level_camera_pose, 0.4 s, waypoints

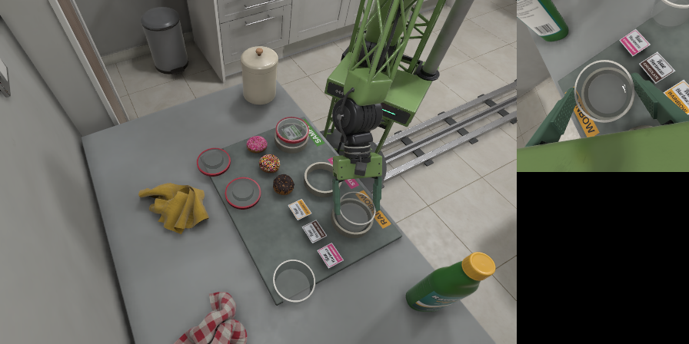R 253 752 413, 7 77 -64, -99 0 -11, 93. Camera 834, 0 82 57, 100 0 0
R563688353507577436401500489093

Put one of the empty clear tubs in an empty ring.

R563692353507576436401500489091
